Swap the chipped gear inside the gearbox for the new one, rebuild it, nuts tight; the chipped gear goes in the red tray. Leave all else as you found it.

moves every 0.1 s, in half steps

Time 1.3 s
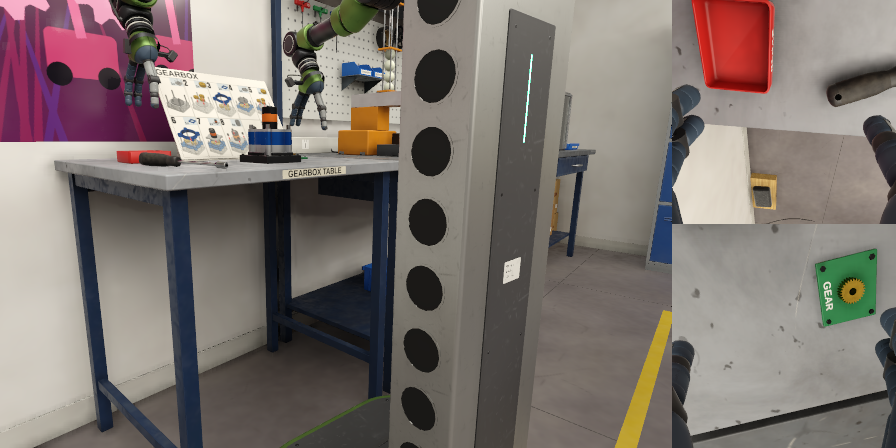C512 R480490582492599510437487576126t500425646i512574647m488574647e528412524 L383480518488599505570512430111t500565646i512437647m488437647e433401463

R471458450539492533500 L474496470525432543500t500497500i500502500m500502500
R471440443539490533500 L478488459526422541500t500486501i500510501m500510501
R483436427534490529500 L482474452530414536500t500498500i500500499m500500499
R499442408529488526500 L486458450532406533500t500488501i500510501m500510501
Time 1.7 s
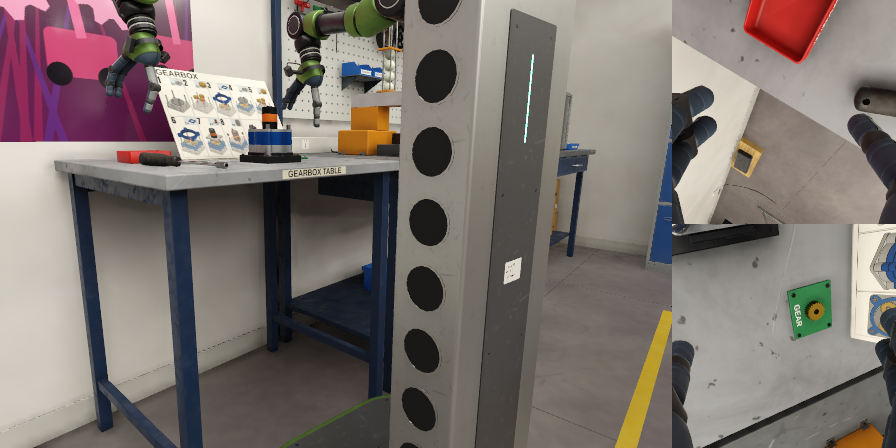C512 R475482574474592530438461568126t500425646i512574647m488574647e539424507 L378479513462592508586538466093t500554647i512445647m488445647e442415450

R515450390523488521500 L496450444534400525500t500503499i500500499m500500499
R525454380518486517500 L513450435535394516500
R532458380512486514500 L536460424535390504500i500497499m500497499
R533460382511486513500 L555472419534388494500
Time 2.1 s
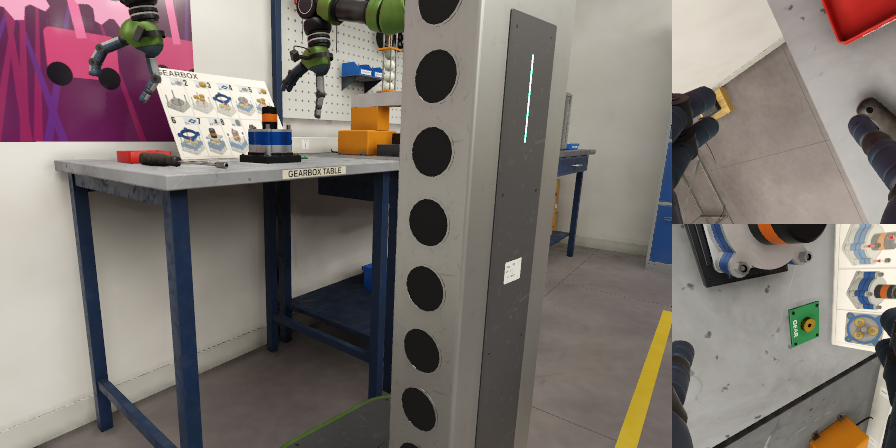C512 R477474556462585538438447558126t500425646i512574647m488574647e553430490 L378471503450586499583549526094t500556646i512445647m488445647e452424438

R531462390509488512500 L573480420534388486500
R526464399510488511500 L586486426534390478500
R518466411508486510500 L596488436533394468500
R513468419508486510500 L605490446533398461500
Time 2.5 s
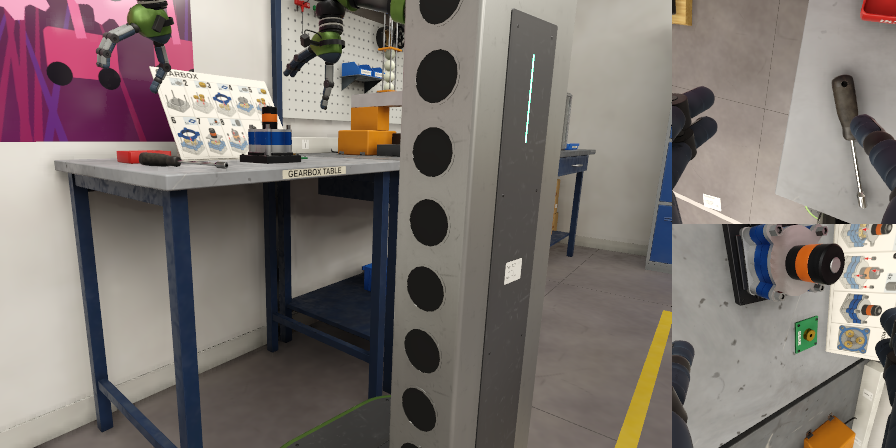C512 R481468539454580539438440550126t500425646i512574647m488574647e567431479 L391469490463592488554531578096t500557646i512444646m488444646e464429425

R504470430506486510500 L609492458532402454500
R497472438504488509500 L612492469530406450500
R487474448504488509500 L611494478527414446500
R481476454504488509500 L608494483524422444500
